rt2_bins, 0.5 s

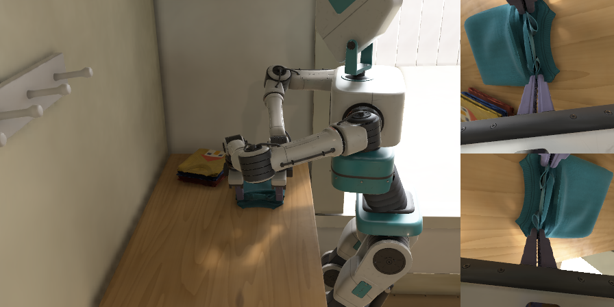R 311 16 35, 5 -41 -91, 11 -91 41, 4. L 449 33 35, 4 -40 -91, -12 91 -41, 4. Base. Camera 81 1556 887, 23 -89 -40, -97 -24 -4

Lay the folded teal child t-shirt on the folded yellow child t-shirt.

0 128 129 128 128 128 128 192 128 129 128 128 128 128 191 128 128 128
